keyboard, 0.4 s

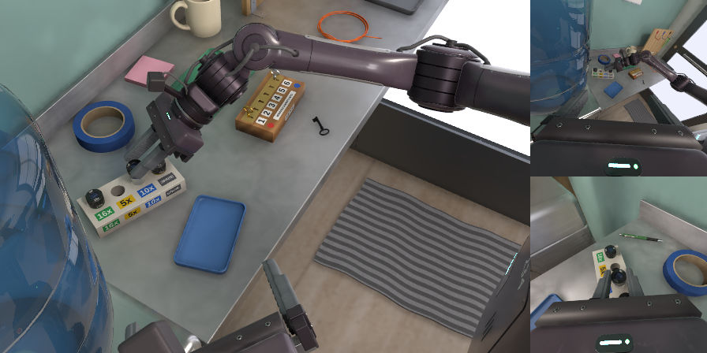R -213 760 617, -72 62 -32, -41 1 91, 27. L -45 433 202, -20 50 84, 90 -24 35, 110. Camera 834, 0 79 61, 100 0 0

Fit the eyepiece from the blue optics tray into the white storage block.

R> a1 f10 x26
